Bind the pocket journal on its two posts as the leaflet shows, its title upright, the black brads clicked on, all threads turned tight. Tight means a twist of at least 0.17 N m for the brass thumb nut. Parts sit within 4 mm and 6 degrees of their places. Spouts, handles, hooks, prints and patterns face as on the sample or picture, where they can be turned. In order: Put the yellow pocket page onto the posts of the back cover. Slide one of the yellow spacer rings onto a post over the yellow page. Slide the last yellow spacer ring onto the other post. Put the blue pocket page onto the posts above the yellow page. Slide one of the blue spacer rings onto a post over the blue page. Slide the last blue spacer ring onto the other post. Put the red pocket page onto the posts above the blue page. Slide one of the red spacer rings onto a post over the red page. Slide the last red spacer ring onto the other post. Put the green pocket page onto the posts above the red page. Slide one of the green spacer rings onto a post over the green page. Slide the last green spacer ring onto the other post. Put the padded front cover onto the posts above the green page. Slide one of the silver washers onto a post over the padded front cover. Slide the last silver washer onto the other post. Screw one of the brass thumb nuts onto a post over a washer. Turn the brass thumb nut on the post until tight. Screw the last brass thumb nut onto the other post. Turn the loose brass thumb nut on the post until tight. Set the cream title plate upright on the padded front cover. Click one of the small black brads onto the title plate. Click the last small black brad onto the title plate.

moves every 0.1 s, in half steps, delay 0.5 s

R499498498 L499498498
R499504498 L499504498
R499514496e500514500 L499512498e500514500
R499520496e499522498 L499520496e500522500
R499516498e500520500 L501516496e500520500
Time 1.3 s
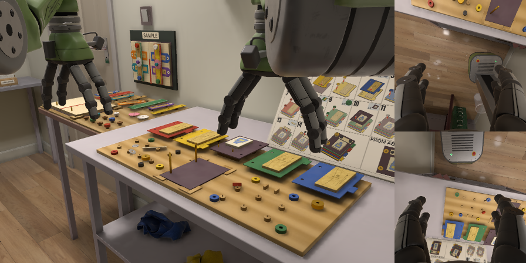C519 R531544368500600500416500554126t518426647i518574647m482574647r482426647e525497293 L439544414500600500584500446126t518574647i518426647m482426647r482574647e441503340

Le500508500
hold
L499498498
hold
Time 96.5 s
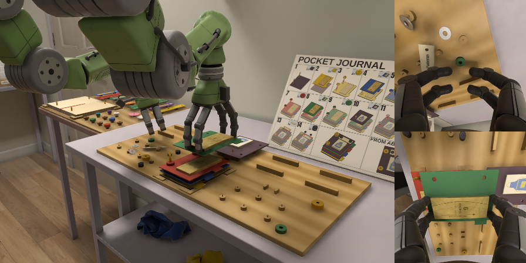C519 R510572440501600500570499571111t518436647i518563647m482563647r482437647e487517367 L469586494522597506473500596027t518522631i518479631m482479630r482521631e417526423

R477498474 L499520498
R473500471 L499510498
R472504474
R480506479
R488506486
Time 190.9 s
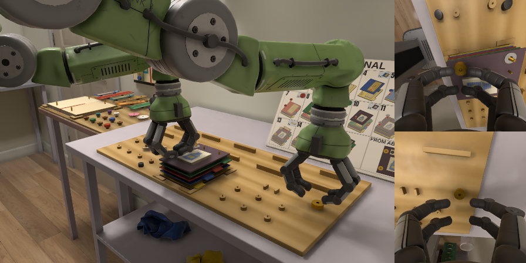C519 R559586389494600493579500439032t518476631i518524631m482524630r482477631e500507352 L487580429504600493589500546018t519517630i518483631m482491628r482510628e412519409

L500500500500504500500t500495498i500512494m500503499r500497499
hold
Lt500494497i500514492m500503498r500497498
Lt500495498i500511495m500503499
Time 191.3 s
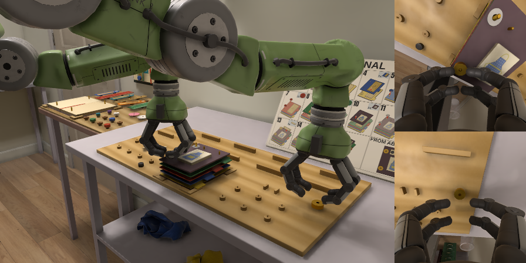C519 R559586389494600493579500439032t518476631i518524631m482524630r482477631e500507352 L483580429497600492595500469018t519517630i518483631m482491627r482508628e412520409

L502502499500492500500t500498500i500504499m500501500r500499500
L503500501500480500500t500501500i500499500m500499500r500501500
L506500499498462501500t500502500m500498500r500502500
L508498498498440501500t500503500i500498500m500497500r500502500
L511496499497418499500t500503500i500497500m500497500r500503500
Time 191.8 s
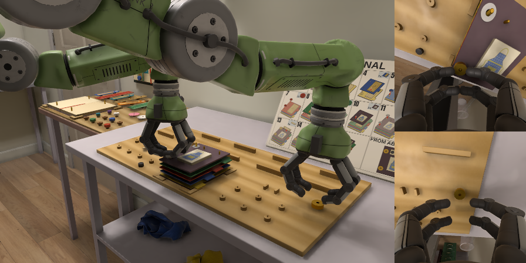C519 R559586389494600493579500439032t518476631i518524631m482524630r482477631e500507352 L483580429497600492593500464018t519517630i518483631m482493627r482507627e412521409

L512496501497400499500t500505500i500494500m500492501r500508501
L514496504497394499500m500489502r500512502
L511498508497392499500i500498500m500490503r500511503
L510498510498392496500m500493502
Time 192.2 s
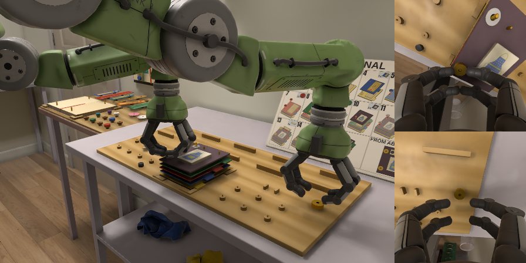C519 R560586389494600493579500439032t518476631i518524631m482524630r482477631e500507352 L484580429498600491598500478019t519517630i518482631m482492627r482508627e413520409

L508500511498392496500i500501500
L505500513498392496500m500498501r500502501
L501500515498392496500
L499498514501392497500
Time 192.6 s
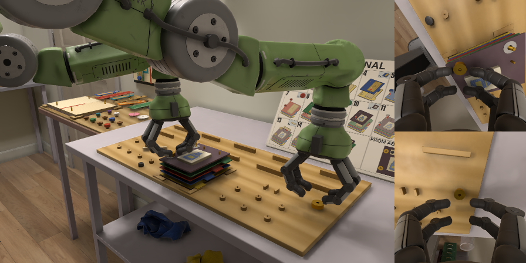C519 R560586389494600493579500439032t518476631i518524631m482524630r482477631e500507352 L487579429504599490590500544030t519522630i518477631m482485628r482515628e412518409

L497498515501394497500
L494498514501392497500
L491500514503392496500
L488500511504392498500
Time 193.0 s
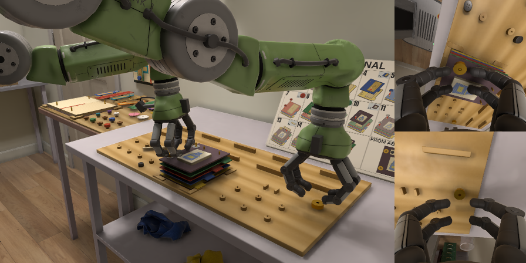C519 R560586389494600493579500439032t518476631i518524631m482524630r482477631e500507352 L490579432512599496531500595030t519523630i518477631m482478630r482522630e409517408

L484500508504392498500
L482498505504392498500
L483498502504392498500
L484500500502392499500
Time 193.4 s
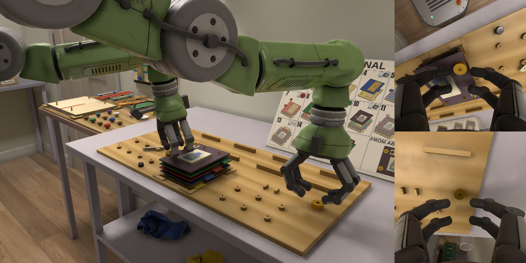C519 R560586389494600493579500439032t518476631i518524631m482524630r482477631e500507352 L489579436514599507454500589030t519523630i518477631m482478630r482522631e407515407

L483502498503392501500
L484504495503392501500
L485504492503398501500
L491500496503436501500
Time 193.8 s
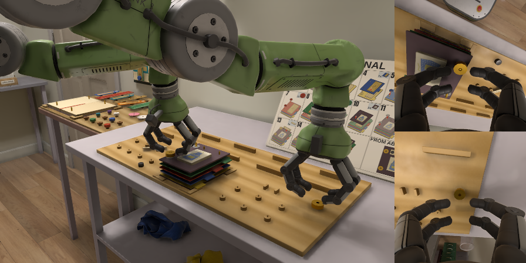C519 R560586389494600493579500439032t518476631i518524631m482524630r482477631e500507352 L486579438505598517405500530030t519523630i518477631m482478631r482522631e409513408

L495498498500476500500
L497498499500496500500
hold
hold
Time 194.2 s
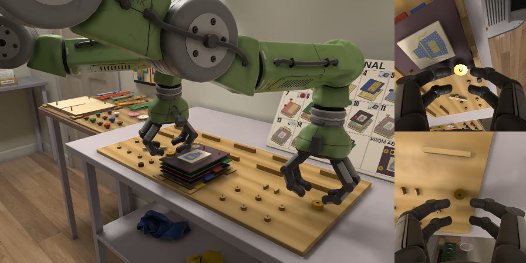C519 R560586389494600493579500439032t518476631i518524631m482524630r482477631e500507352 L483580438491598517411500454030t519523630i518477631m482478631r482522631e414510409

L498500496t500496500i500503500m500503500r500497500
Lt500494500i500505500m500505500r500495500
Li500505500m500505500r500495500
Li500505500m500505500r500495500
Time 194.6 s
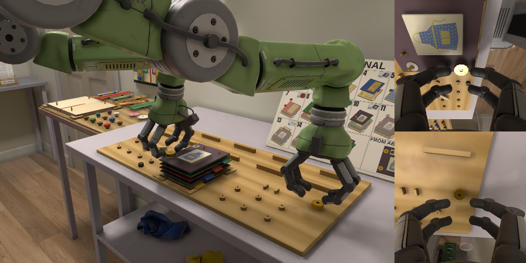C519 R560586389494600493579500439032t518476631i518524631m482524630r482477631e500507352 L481580437485598515428500430030t519523630i518477631m482478631r482522631e416508410

L499500498500502500500t500503500i500502500m500505500r500495500
Li500500499m500505500r500495500
Lm500505500r500495500
L497498499500502500500m500505500r500495500
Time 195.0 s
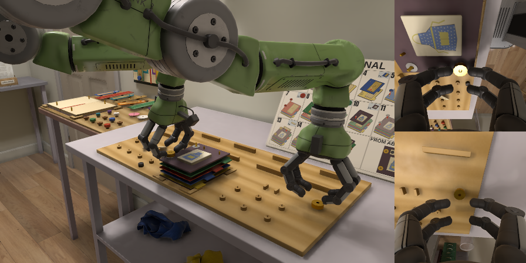C519 R560586389494600493579500439032t518476631i518524631m482524630r482477631e500507352 L481580437485598515428500430023t519519630i518480631m482481631r482519631e416508409

Lm500505500r500495500
L497498499499502498500m500505500r500495500
L500500500499504498500m500505500r500495500
L500500500502508499500t500493498i500507497m500506496r500494496
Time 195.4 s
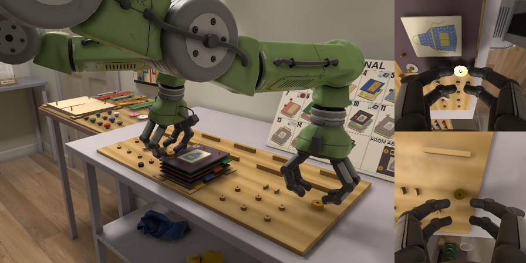C519 R560586389494600493579500439032t518476631i518524631m482524630r482477631e500507352 L482580437485598515428500431024t519521630i518481631m482487631r482513631e416508409

L498500501502512499500t500482492i500522488m500519485r500480485
L498500501500518500500t499475485i500532477m500529473r500471472
L501500502500530500500t499477485i500532476m500529474r500471473
L504502503500544500500t499476483i500535472m500531472r500469472
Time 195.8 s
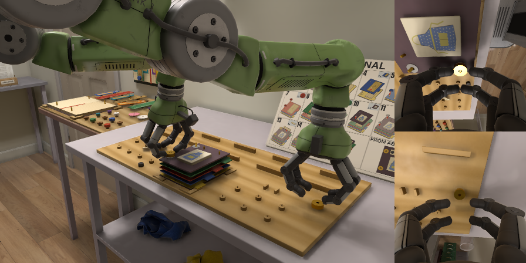C519 R560586389494600493579500439032t518476631i518524631m482524630r482477631e500507352 L481580437486598515426500432024t519521630i518481630m482493631r482508631e416508409

L508502502500566500500i500536470
L511504503500582500500t499476482i500537469m500531471r500468470
L513504502500590500500t500476481m500532469r500468469
L512504501502592499500
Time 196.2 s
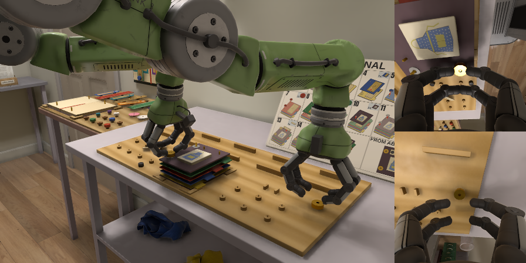C519 R560586389494600493579500439032t518476631i518524631m482524630r482477631e500507352 L482580437488598517419500441017t520516630i518482630m482495629r482505629e415509409

L512504498502594499500
L512504496502594499500
L512506493500592500500
L511506492500586500500
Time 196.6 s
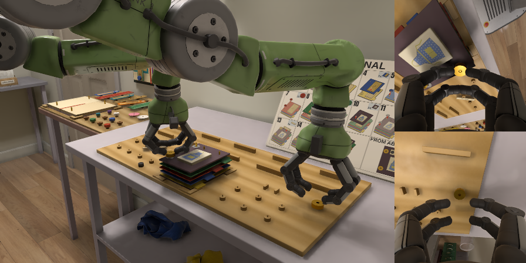C519 R560586389494600493579500439032t518476631i518524631m482524630r482477631e500507352 L484580438497598520401500486017t518516630i518483631m482495629r482505630e412511408

L506506494502556499500
hold
hold
hold
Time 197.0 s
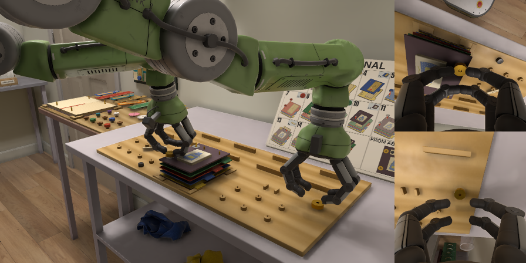C519 R559586389494600493579500439032t518476631i518524631m482524630r482477631e500507352 L487580438511598517414500551017t519516630i518483631m482495629r482505630e407513407

L503506496500518500500
L503506494500538500500
L504506491500552500500
L504506491499560498500
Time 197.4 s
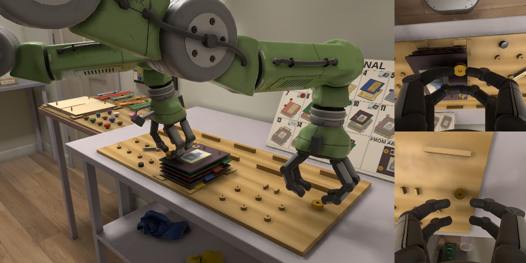C519 R559586389494600493579500439032t518476631i518524631m482524630r482477631e500507352 L488580437516598514435500576017t519516630i518483631m482495629r482505630e405514407

L503506489499566498500
L502506487500568500500
L501506488500568500500
L501506488500566500500
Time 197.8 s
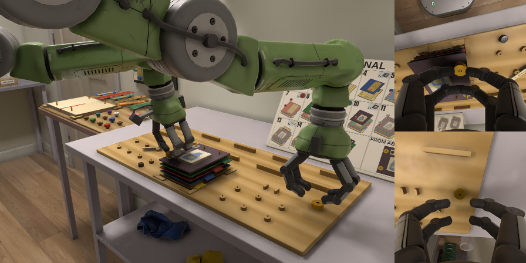C519 R559586389494600493579500439032t518476631i518524631m482524630r482477631e500507352 L489580436518598511449500586017t519516630i518483631m482495629r482505630e405514406

L498506488499566498500
L498504488499562498500
L498506492500540500500
L499506494500518500500
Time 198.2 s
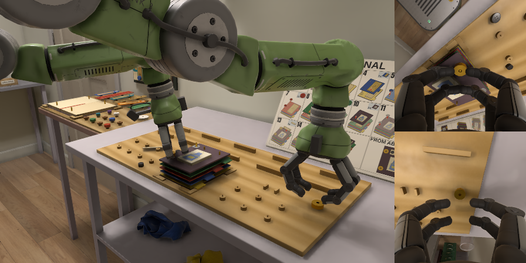C519 R559586389494600493579500439032t518476631i518524631m482524630r482477631e500507352 L490580434520598501494500600017t519516630i518483631m482495629r482505630e405515406

hold
hold
L496506493498528501500
L495504491498552501500
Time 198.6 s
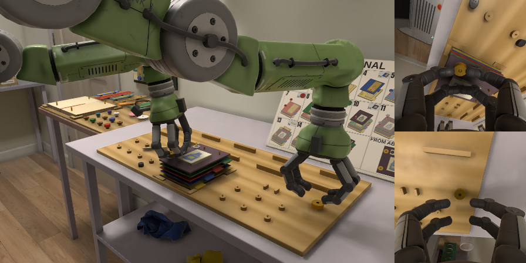C519 R559586389494600493579500439032t518476631i518524631m482524630r482477631e500507352 L489580432519598492537500593017t519516630i518482631m482495629r482505630e406516407

L495506491499542498500
hold
hold
hold
